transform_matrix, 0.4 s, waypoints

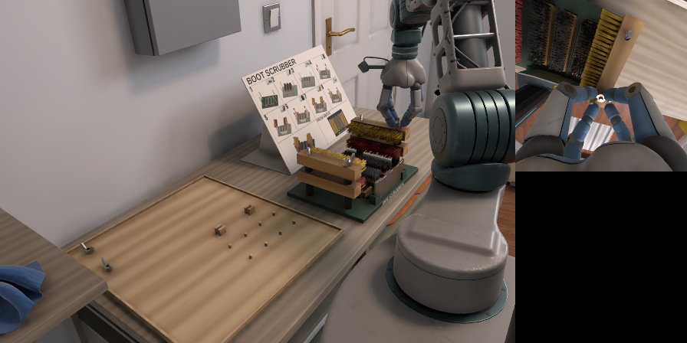R 338 -521 153, 0 1 -100, -46 -89 0, 25, tips 0 -22 158, 19 0 156, 0 22 158, -19 0 156. Base. Camera -45 499 584, 58 -67 -47, -78 -62 -8
matrix: 0.890 -0.457 -0.002 0.338 -0.457 -0.890 0.006 -0.521 -0.005 -0.004 -1.000 0.153; gripper: 0.025; thumb: 0.000 -0.022 0.158; index: 0.019 0.000 0.156; middle: 0.000 0.022 0.158; ring: -0.019 0.000 0.156
base: 0.000 0.000 0.000

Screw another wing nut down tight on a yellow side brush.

matrix: 0.893 -0.451 -0.003 0.338 -0.451 -0.893 0.006 -0.521 -0.005 -0.004 -1.000 0.178; gripper: 0.026; thumb: 0.000 -0.023 0.158; index: 0.022 0.000 0.157; ring: -0.022 0.000 0.157
